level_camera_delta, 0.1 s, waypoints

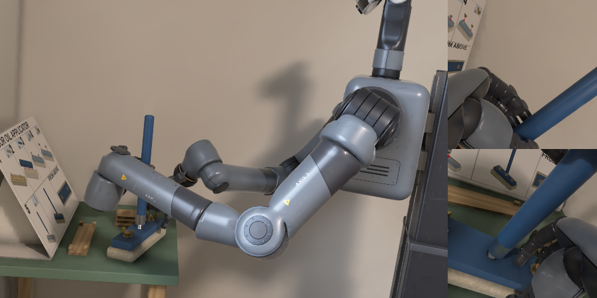R -126 462 1306, -4 100 0, -87 -3 50, 22, tips 17 20 123, 26 73 124, 6 44 75, -13 40 67. L -166 314 1276, 66 3 75, 75 0 -66, 22, tips 16 -26 124, 25 -64 125, 6 -65 123, -14 -64 121. Base. Camera 527, 2 19 98, 99 -11 0

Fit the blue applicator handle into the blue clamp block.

R503512500500499496499t500499500i500497501m500500499r500500499 L498501502500500500514t501507499i501490500m500490501r499490500
